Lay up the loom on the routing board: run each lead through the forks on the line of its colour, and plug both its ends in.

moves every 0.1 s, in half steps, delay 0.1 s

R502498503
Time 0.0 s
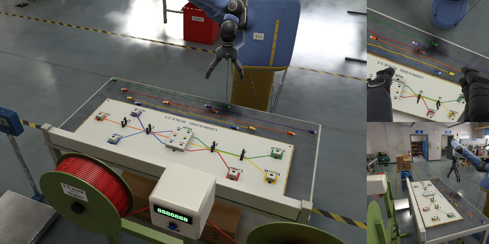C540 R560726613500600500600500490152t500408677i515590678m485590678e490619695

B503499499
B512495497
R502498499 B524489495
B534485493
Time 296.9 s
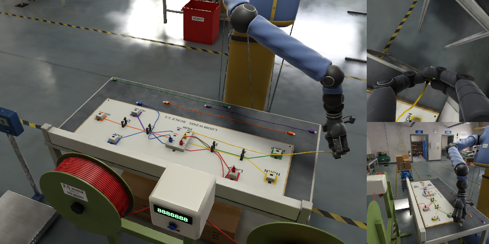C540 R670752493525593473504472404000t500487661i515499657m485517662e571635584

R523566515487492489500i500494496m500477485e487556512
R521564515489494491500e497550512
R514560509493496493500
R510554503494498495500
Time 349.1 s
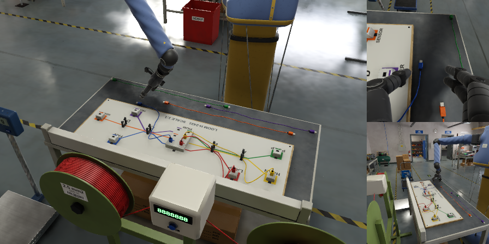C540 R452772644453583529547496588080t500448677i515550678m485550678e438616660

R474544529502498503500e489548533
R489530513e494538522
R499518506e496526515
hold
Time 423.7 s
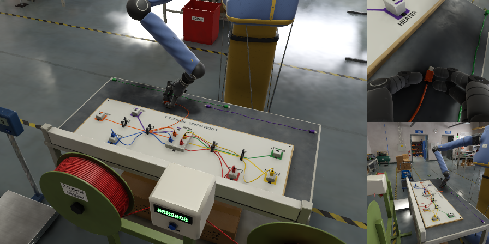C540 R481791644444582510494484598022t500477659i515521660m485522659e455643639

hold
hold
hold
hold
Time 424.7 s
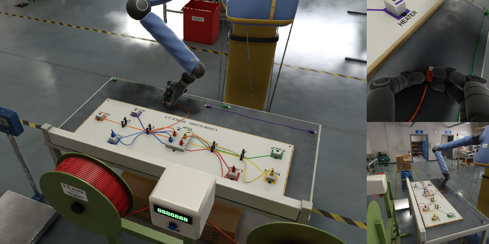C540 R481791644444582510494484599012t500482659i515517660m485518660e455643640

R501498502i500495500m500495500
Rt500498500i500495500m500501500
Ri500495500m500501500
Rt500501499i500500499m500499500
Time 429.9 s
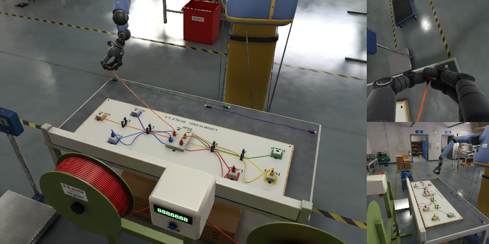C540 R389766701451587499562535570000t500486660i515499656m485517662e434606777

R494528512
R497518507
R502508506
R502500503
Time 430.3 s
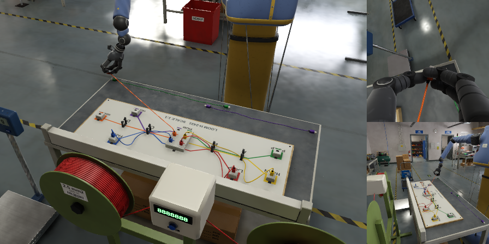C540 R387773703450587500562535570000t500487660i515499656m485517662e432607771

hold
Rt500517489m500476485
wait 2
R503492500
R506484495
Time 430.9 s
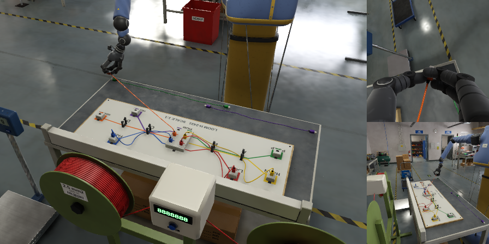C540 R387773703450587500562535570000t500487660i515499656m485517662e432607771

R509470486t500515490i500496497m500477486
R512456476499498498500t500512493i500499499m500480488
R515442462497494500500t500508495i500501500m500483490
R513430446497492500500t500509495m500482490
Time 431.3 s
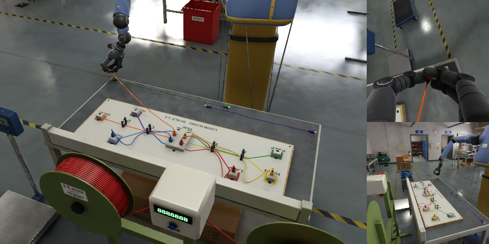C540 R389768700451587499561535571000t500487660i515499656m485517662e433606774

R511420430497488500500t500511494i500499499m500481489e505498514
R506416419498484501500t500513493i500497498m500480488e503502508
R502414414498484504500t500514491i500496497m500479487e500506500
R503414412498484504500t500516490i500495497m500477486
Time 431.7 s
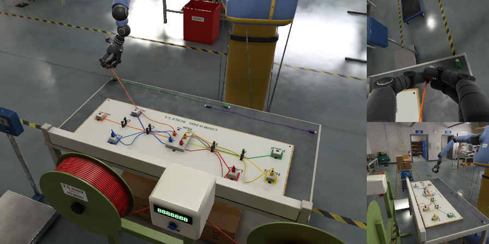C540 R390751686451587493555537575000t500486661i515500657m485516662e435605778

R503414412497484502500t500517489i500494496m500476485
R501412410497482502500
R503412412498482504500e493512483
R503414412498484504500t500515490i500496497m500477486
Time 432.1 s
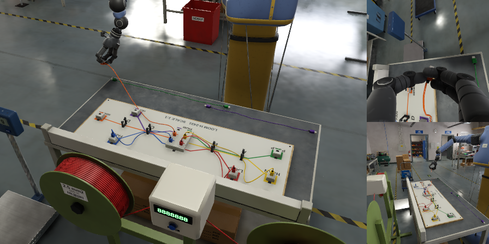C540 R390733666450585485544540581000t500487661i515499656m485517662e434605777

R501412413497484502500t500516490
R502414414497484502500t500517489i500495496m500476485
R504412413498484504500t500515490i500496497m500477486
R504412413498482504500t500513492i500498498m500479487e485512462
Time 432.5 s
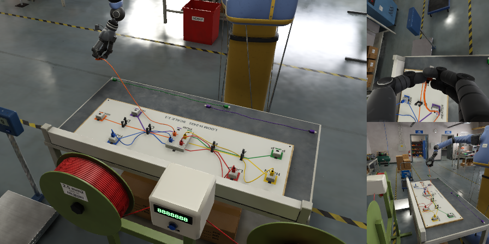C540 R390714647451584477532542585000t500487661i515499656m485517662e432607771

R504412413497482502500t500511493i500499499m500480488e487514462
R501412416497484502500t500511494m500481489
R502412414498484504500t500508496i500501501m500483490
R504412413498484504500
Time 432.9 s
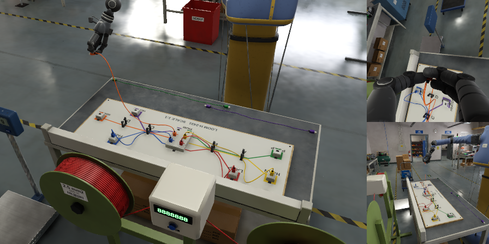C540 R390696627453583469520544587000t500486661i515499656m485516662e429609762

R503416416497484502500
R502420422497486502500
R502430432498488504500
R503442443498492504500
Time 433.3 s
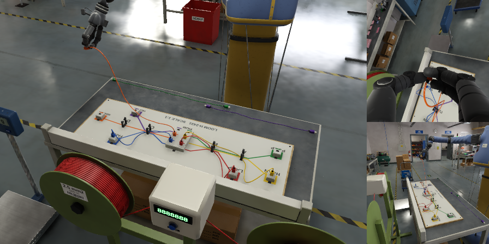C540 R390678608456581462509546588000t500486661i515500657m485516662e426609749

R503456456498496501500
R503468470498498501500
R504480482
R505486489
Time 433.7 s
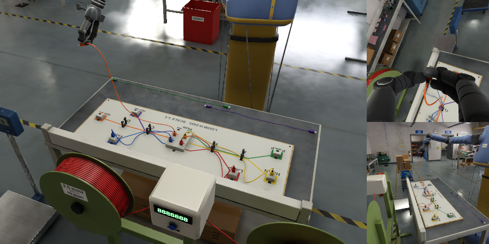C540 R390669598456581460504547588000t500486661i515500657m485516662e424609740

R504490495
hold
hold
R504496502
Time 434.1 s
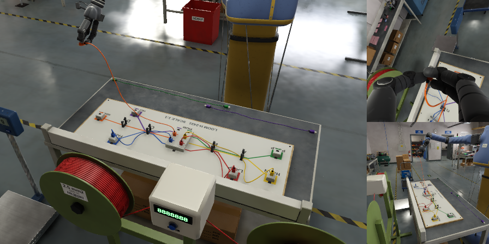C540 R390667596456580459504547588000t500486661i515500657m485516662e424609738

hold
hold
hold
hold
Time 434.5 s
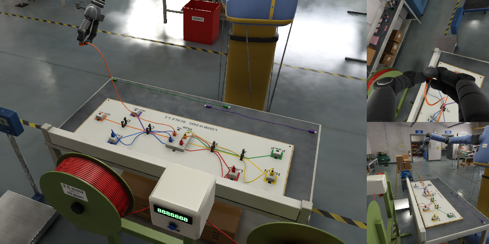C540 R390667596456580459504547588000t500486661i515500657m485516662e424609738

hold
hold
R506496501
hold
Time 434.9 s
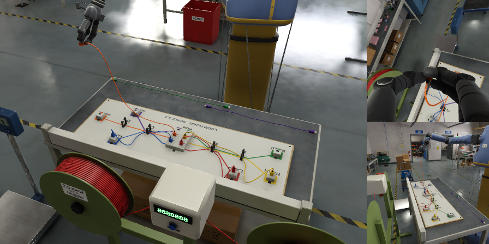C540 R390667596456580459504547588000t500486661i515500657m485516662e424609738

hold
hold
hold
R505500504
R507506503
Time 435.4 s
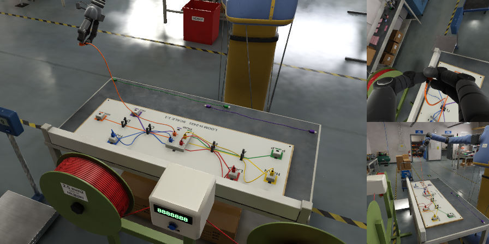C540 R391667596456580459504547588000t500486661i515500657m485516662e424609738

R510516500
R513526498500498500500
R518534497
R518538497
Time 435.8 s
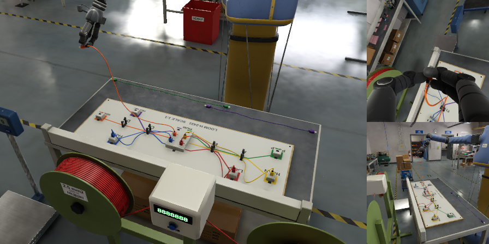C540 R392671595456580459504547588000t500486661i515500657m485516662e424609738

R518536497
R514530499
R513520501
R508510501
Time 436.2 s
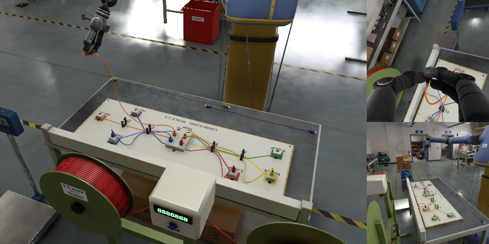C540 R395680594456580459503547588000t500486661i515500657m485516662e424609738

R506502501
R504498502
hold
hold
hold
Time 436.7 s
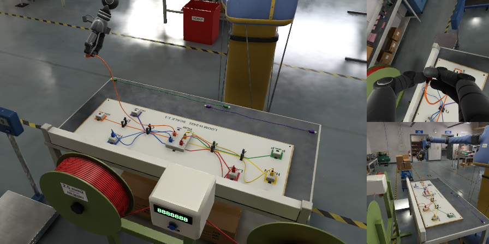C540 R396682594457580459503547588000t500486661i515500657m485516662e424610738

R504498499
R504502495
R503506490
R503510490
R504510492
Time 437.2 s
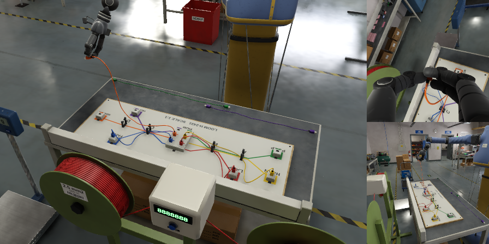C540 R396683592457580459503547588000t500486661i515500657m485516662e424610736

R506510495
R507510500
R510510503
R511512505
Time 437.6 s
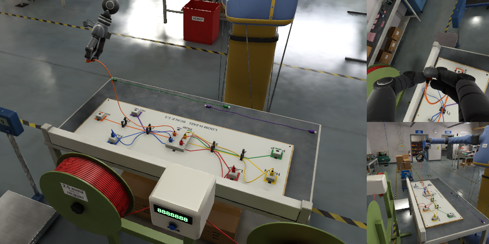C540 R396687591456580459504547588000t500486661i515500657m485516662e424610735

R514514505
R513518501
R510522497
R509518496
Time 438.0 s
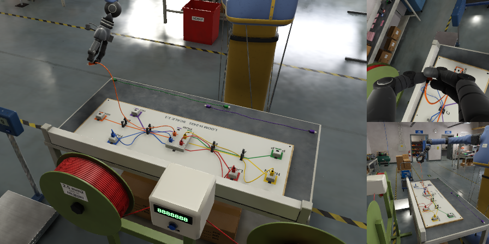C540 R398691591457580459504547588000t500486661i515500657m485516662e424611735

R509512499
R506504501
hold
hold
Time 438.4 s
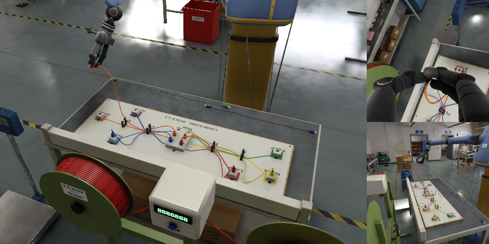C540 R399694591456580459504547588000t500486661i515500657m485516662e424611734

hold
hold
R501498502498496501500
R500498503500492503500
R496498505502486506500t500509495i500500499m500482489
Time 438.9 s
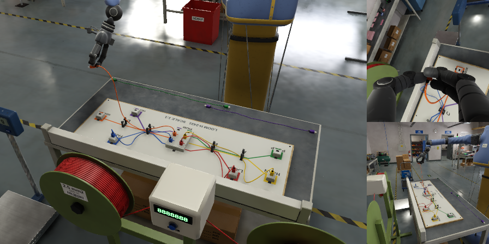C540 R399694591457580458502547588000t500486661i515500657m485516662e424611735

R494500505503480508500t500508496m500483490
R492500506503478508500
R492500503503480508500t500509496m500482489
R495498504502484506500t500511494i500498499m500481488
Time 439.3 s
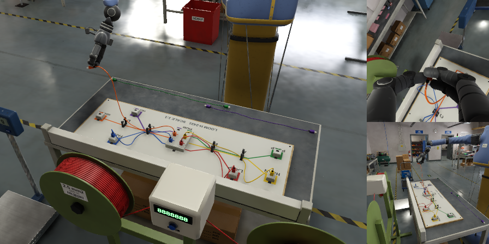C540 R397695591458579455488545589000t500486661i515500657m485516662e424610739

R498498501501490504500t500508496i500500501m500483490
hold
R502496503500498500500
hold
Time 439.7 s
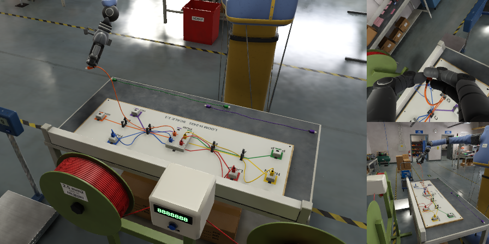C540 R396696591459578453480543588000t500486661i515500657m485516662e424610740

hold
hold
hold
R502496499
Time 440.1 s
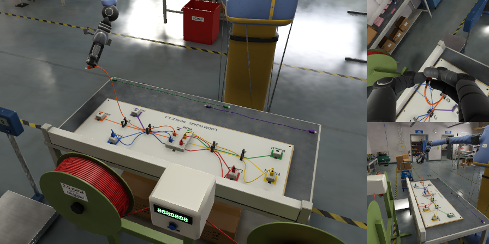C540 R395696591460578452479543588000t500486661i515500657m485516662e424610741

R499496496
R497496492
R496496491501502502500
R497496492
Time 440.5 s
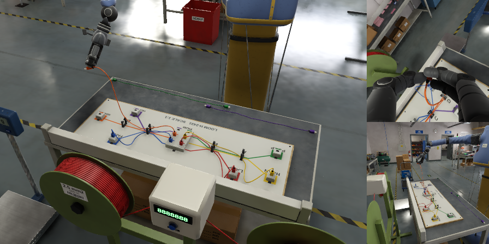C540 R394696590460578453480543588000t500486661i515500657m485516662e424610740

R499496496
R500496500
hold
hold
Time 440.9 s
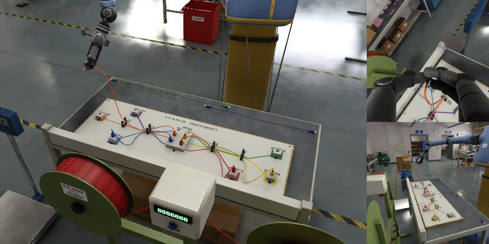C540 R393696589459578453480542588000t500486661i515500657m485516662e424611738

hold
hold
hold
hold
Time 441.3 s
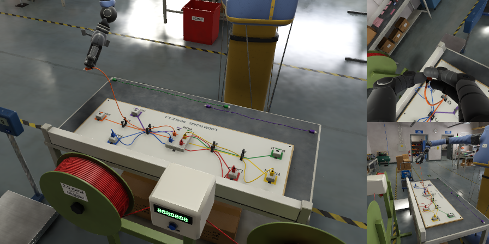C540 R393696589459578453480542588000t500486661i515500657m485516662e424611738

hold
R503496500
R499496498
R496500495
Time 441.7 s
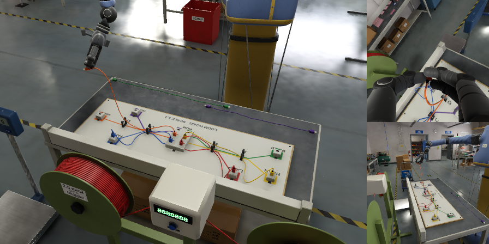C540 R393696588459578453480542588000t500486661i515500657m485516662e424611738

R495502496
R494504502500498500500
R492506506
R491508509
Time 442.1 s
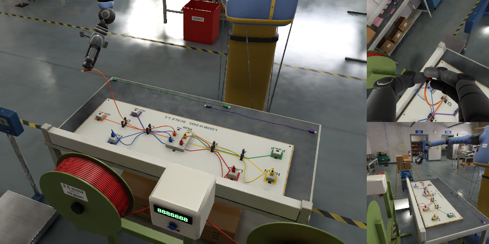C540 R391697588460578453479542588000t500486661i515500657m485516662e424611737

R491510511
R489510513
R491514514
R488518514
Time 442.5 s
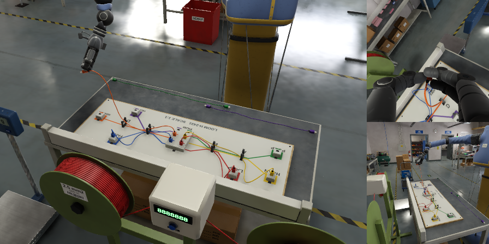C540 R388700590459578453479542588000t500486661i515500657m485516662e424611738

R484522512
R482524513
R481526514
R484520512
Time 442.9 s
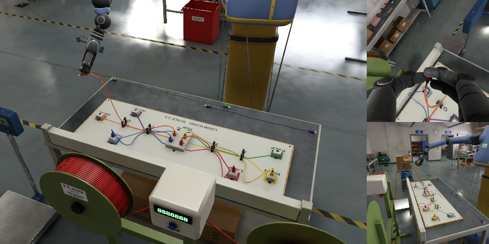C540 R384706592460579453479542588000t500486661i515500657m485516662e424611740

R491512509
R496504505
hold
hold
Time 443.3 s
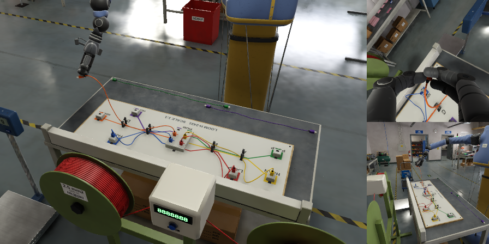C540 R382710593460578453479542588000t500486661i515500657m485516662e424611740

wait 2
R504502505498506497500
R504508505496512491500
R503518508491518484500
R504526512488526479500
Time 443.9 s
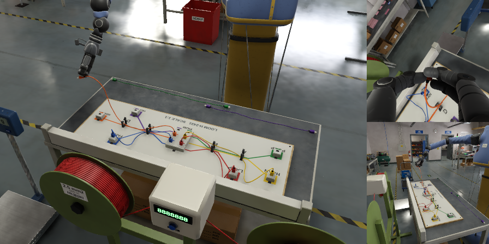C540 R382711594460579453484544588000t500486661i515500657m485516662e424611740

R505534514483534473500t500509495i500499499m500482489
R505540514482538469500t500511494i500498498m500481488
R505544516481538467500t500512493i500497498m500480487
R505544516481540467500t500514492i500496497m500478486
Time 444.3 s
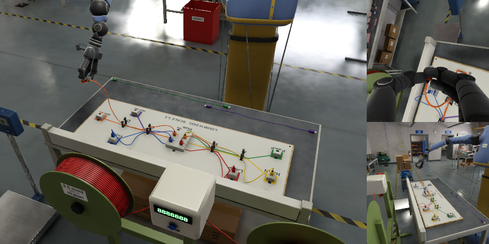C540 R382719596465581453515554583000t500486661i515500657m485516662e424611740

R502542516481540467500t500516491i500495497m500477485
R505542516482540469500t500517489i500494496m500476484
R505542516480540470500
R505544516479540468500
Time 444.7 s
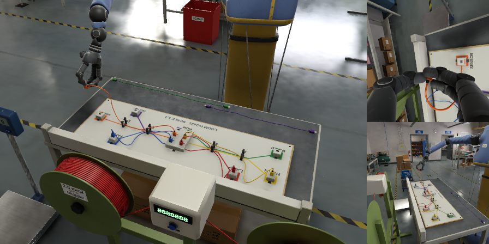C540 R382730599471583452552556564000t500486661i515499656m485516662e424612740

R503544518481540467500
R505542516481540467500
R507544517479540468500
R510544517479540468500
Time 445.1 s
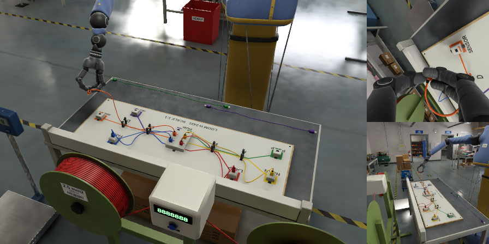C540 R383740602476582448581546536000t500486661i515499656m485516662e424613740

R514544519481538467500
R516542518482538469500
R516544518480540470500
R516544518480538470500
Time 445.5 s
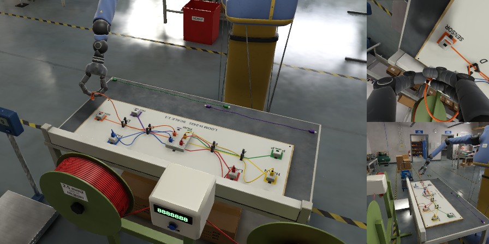C540 R385750606480580443596527503000t500486661i515499656m485516662e424614740

R515544517484532475500
R512544513488526479500
R509540509491516487500
R505536506495508494500
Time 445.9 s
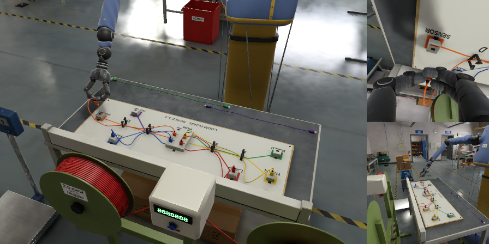C540 R388761608481577439597506477000t500486661i515499656m485516662e424617738

R504524502t500516491i500496497
R502514503t500512494i500499499m500479487
Rt500508496i500501501m500482489
Rm500483490
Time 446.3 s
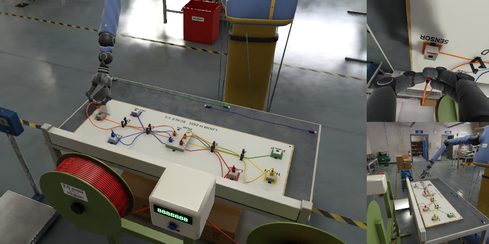C540 R388768609481576438596502473000t500486661i515499656m485516662e424619735

R503496500i500501500
hold
hold
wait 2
R502502503
